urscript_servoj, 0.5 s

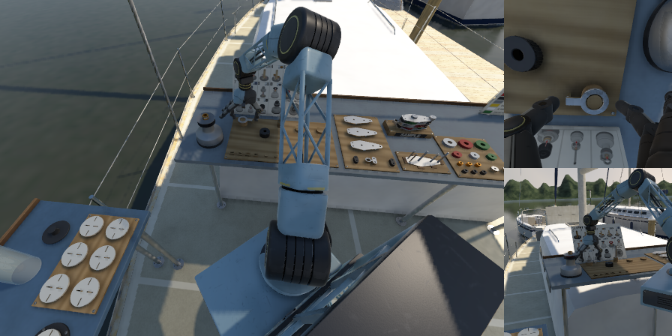R joints 42 49 28 82 -24 53 -58, 775 -315 51, 2 2 -100, 64 77 3, 98, tips 0 -62 176, 30 124 157, 0 59 178, -30 122 160. Torso joints 484. Base. Camera 2 161 770, 50 -34 -79, -56 -83 0
servoj([0.7258, 0.8608, 0.4865, 1.4386, -0.4244, 0.9313, -1.0115])
rq_move(90)
set_thumb([0.000, -0.062, 0.176])
set_index([0.030, 0.124, 0.157])
set_middle([0.000, 0.059, 0.178])
set_ring([-0.030, 0.122, 0.160])
set_torso([0.484])
set_base([0.000, 0.000, 0.0000])

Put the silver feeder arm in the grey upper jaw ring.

servoj([0.7236, 0.8704, 0.4813, 1.4431, -0.4290, 0.9157, -1.0096])
rq_move(101)
set_thumb([0.000, -0.060, 0.176])
set_index([0.030, 0.124, 0.158])
set_middle([0.000, 0.053, 0.178])
set_ring([-0.030, 0.125, 0.157])
set_base([0.000, 0.000, 0.0002])
